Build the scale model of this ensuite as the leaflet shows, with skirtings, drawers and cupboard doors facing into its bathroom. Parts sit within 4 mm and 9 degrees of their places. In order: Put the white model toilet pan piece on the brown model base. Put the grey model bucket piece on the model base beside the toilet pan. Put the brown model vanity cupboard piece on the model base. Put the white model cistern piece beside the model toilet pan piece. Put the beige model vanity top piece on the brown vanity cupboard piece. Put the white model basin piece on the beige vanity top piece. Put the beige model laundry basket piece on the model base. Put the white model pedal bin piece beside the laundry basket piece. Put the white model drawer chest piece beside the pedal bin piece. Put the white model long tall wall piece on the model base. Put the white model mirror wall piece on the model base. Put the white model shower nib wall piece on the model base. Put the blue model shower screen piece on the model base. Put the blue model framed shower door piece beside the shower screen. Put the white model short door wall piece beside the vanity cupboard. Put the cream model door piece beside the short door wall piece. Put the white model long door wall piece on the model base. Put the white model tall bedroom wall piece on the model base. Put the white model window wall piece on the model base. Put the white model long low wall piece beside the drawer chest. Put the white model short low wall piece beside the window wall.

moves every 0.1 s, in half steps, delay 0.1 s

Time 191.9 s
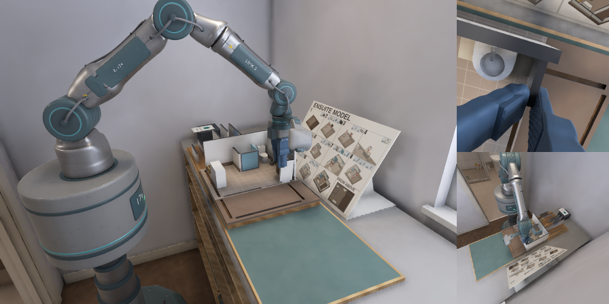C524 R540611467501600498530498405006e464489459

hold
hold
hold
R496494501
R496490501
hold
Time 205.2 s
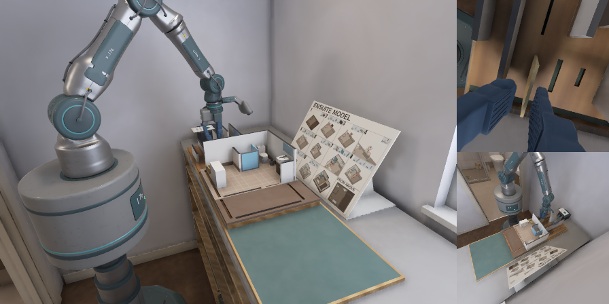C524 R482610528501600500595499530019e435472490

R496510499501498498500
R496524501
R494534498500498500500
R496534499
R497528497
R497518497
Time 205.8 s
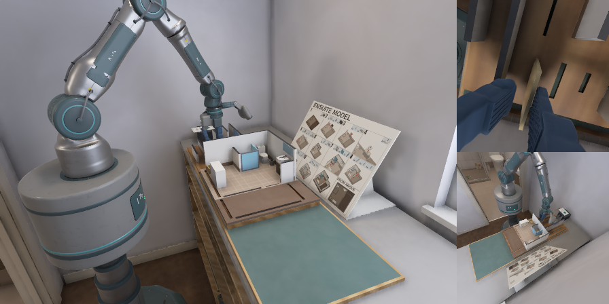C524 R481617528501600500595499531019e437475493

R497508497
hold
hold
R498498499500500500480
hold
hold
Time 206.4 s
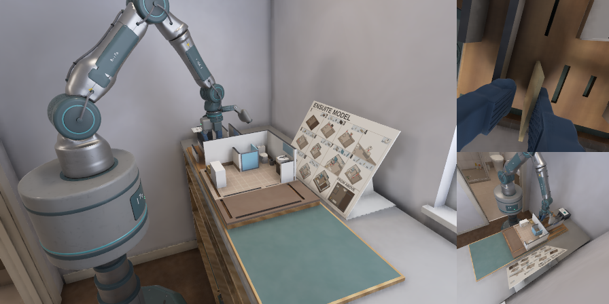C524 R481620528501600500595499531019e438477494

hold
R497496497
hold
hold
hold
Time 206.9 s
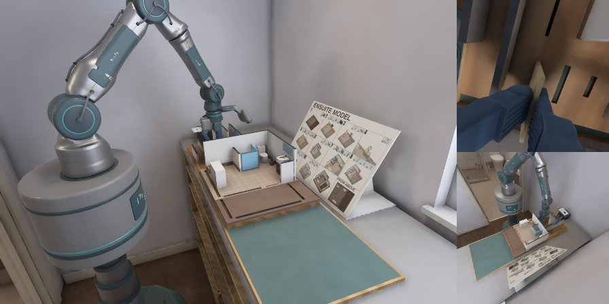C524 R481620528501600500595499531003e438477494

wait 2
R499488497
R499476497
R499460497
R499446497
R501424496500498500500
R503402492500496500500
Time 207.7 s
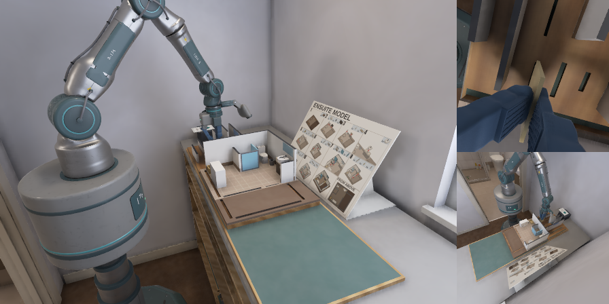C524 R481613528501600500595499531003e435473491

R506386487500492500500
R513380481500488500500
R521390471500480500500
R528406462500474500500
R534432452499466502500
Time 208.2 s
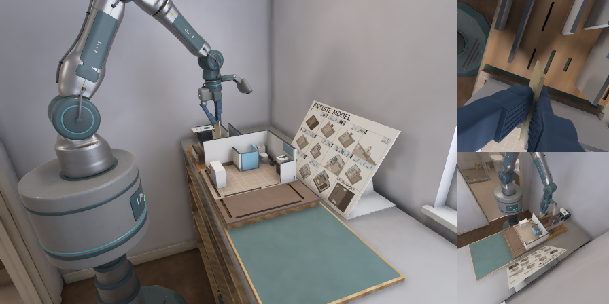C524 R484586524502600500592498540003e424461480

R544456444499460502500
R554484432500452500500
R562508421500444497500
R567528410500438497500
R571538406499434499500
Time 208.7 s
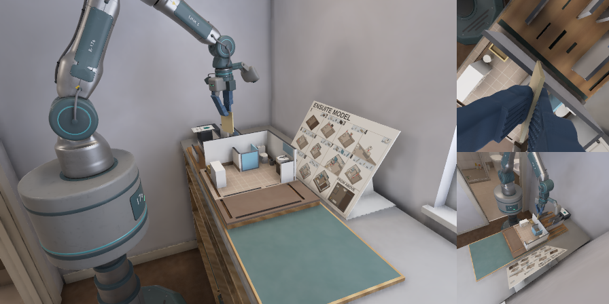C524 R496577509501600501569499572002e426460471

R573542404500434500500
R572542406499432498500
R572544407499432498500
R571548409499434498500
R568558411500438498500
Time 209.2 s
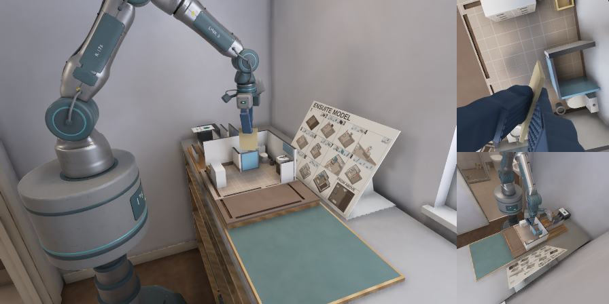C524 R515588485501600501517499599002e441467464

R563566418500442498500
R549570436500454498500
R533570456500468498500
R515558479499482498500
R504540493
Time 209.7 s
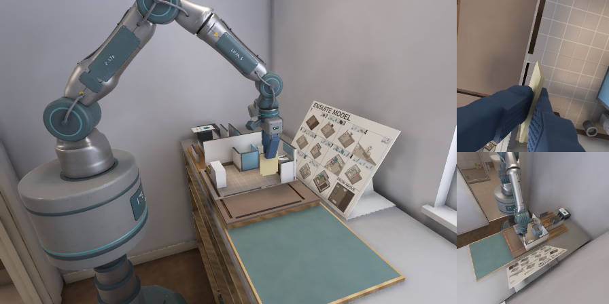C524 R530605467500600502472498596002e457480457

R498520499
hold
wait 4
R497498501
hold
hold
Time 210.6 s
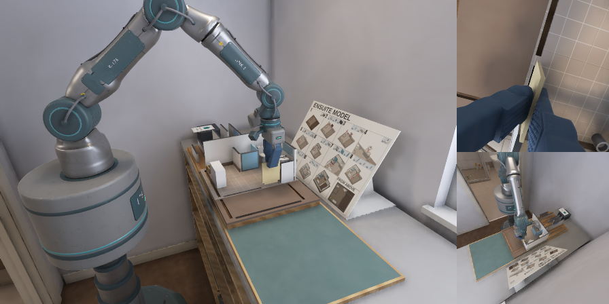C524 R530611466501600501469499595002e460483457

hold
R500498500
R504500501
R506502502
R502504501
R500504500
R498506499
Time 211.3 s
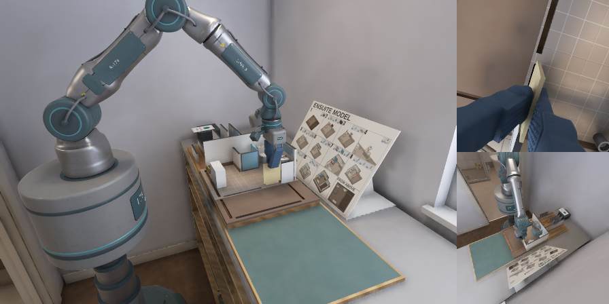C524 R531612467500600501469499595002e460484457

R498506499
R498506499
R498506499
R498506499
R498504499
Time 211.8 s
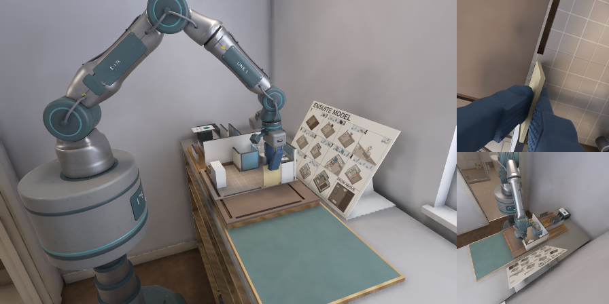C524 R531614466501600501469499595002e461485457

hold
hold
hold
R497496501500500500510
R497496501500500500503
hold
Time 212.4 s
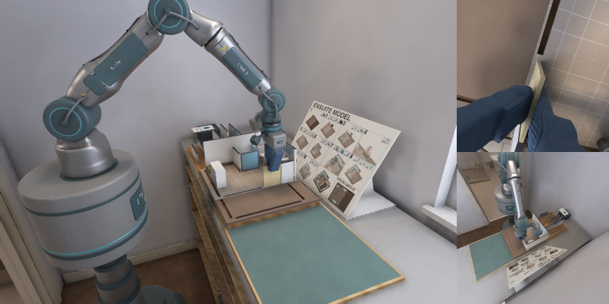C524 R531615466501600501469499595002e462486457

R497498501
hold
R497498503
hold
hold
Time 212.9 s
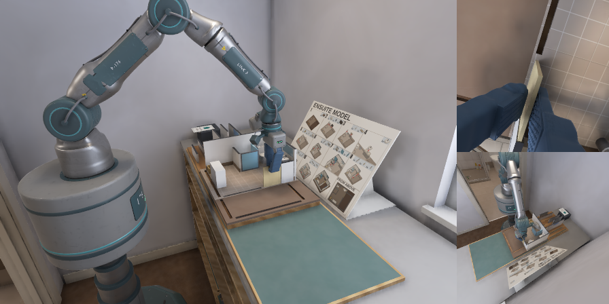C524 R531615467501600501469499595008e462486458

hold
hold
hold
hold
hold
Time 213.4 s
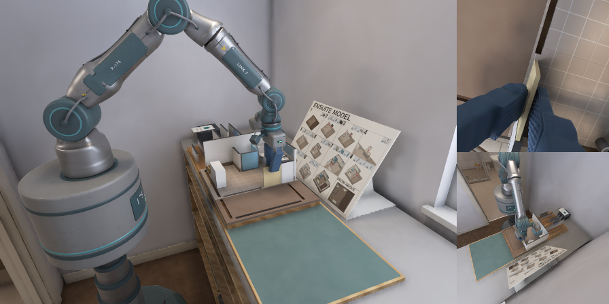C524 R531615467501600501469499595008e462485458

hold
hold
hold
hold
hold
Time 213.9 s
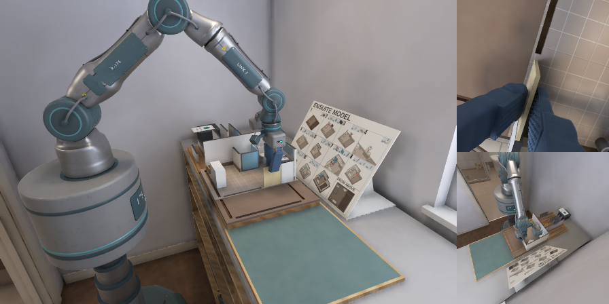C524 R531615467501600501469499595008e462485458

hold
hold
hold
hold
hold
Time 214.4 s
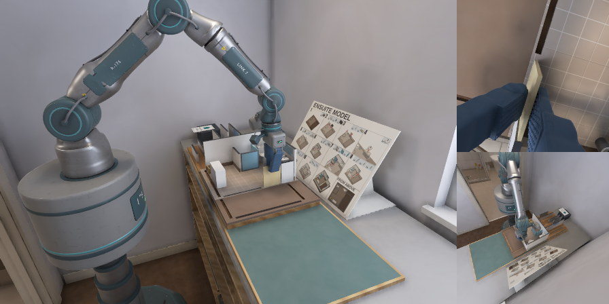C524 R531615467501600501469499595008e462485458

hold
hold
hold
hold
R498484499
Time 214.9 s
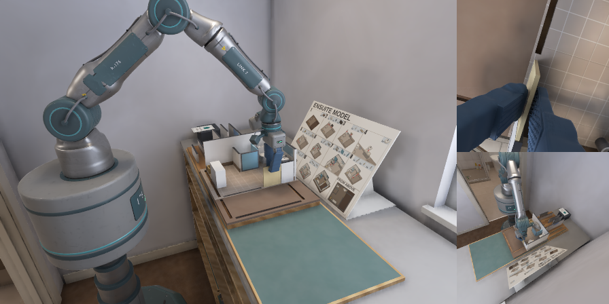C524 R531615467501600501469499595008e462485458

R498468499
R498446499
R496430501500500500516
R497414503
R493406508500502500500
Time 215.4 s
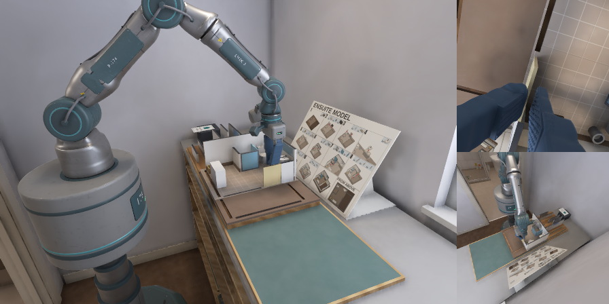C524 R531606467501600501469499595008e457481457

R485416527500512500500
R474436550500522500500
R459462580498536501500
R448482601498544501500
R439502614500550500500
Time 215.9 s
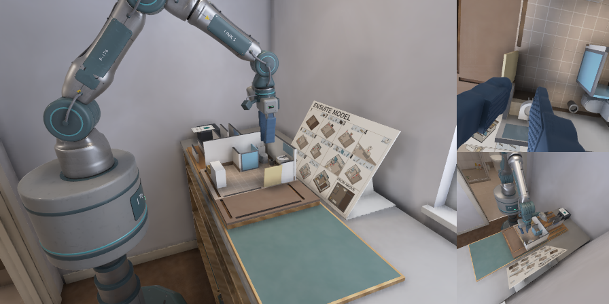C524 R526588477501600501484499599024e447471461

R439512618502552500500
R437518617502552500500
R438520615500552500500
R439520614500552500500
R438520615502552501500
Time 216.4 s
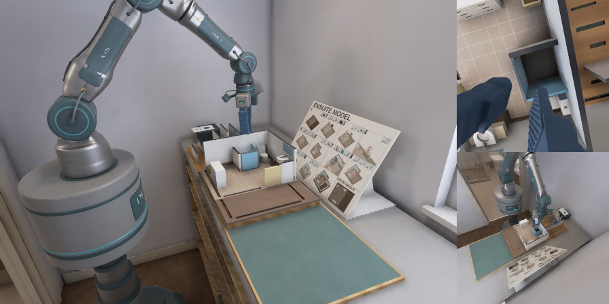C524 R511591506502600499529500596024e441470475

R439520615503552501500
R440518614502552499500
R440518614502552499500
R440518615502552499500
R439524613501552501500
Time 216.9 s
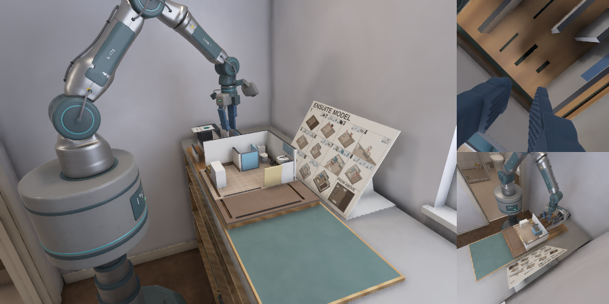C524 R496597537501600499569500572024e436474491

R442526612502550501500
R446534602503546500500
R452540588503540499500
R467542557502528501500
R483536530502514501500
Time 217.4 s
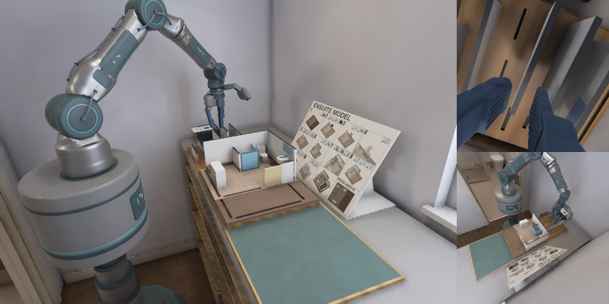C524 R482605564501600499593500537024e433483507

R495520509
hold
hold
hold
hold
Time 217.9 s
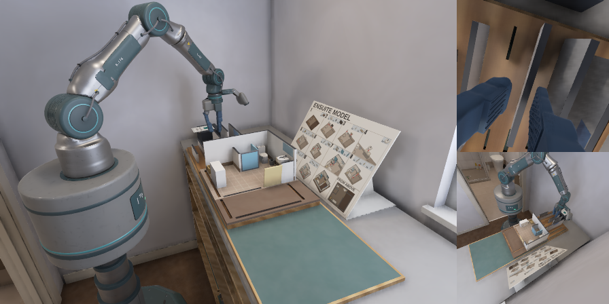C524 R480610568500600500595500532024e433486511

hold
R499496496
hold
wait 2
R494510498500502500500
R494524498501504498500
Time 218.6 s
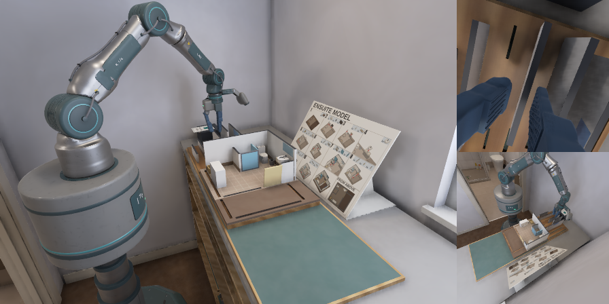C524 R481610568500600500595500532024e433486511

R494534498
R495534496
R495528494
R497518497
R499508497
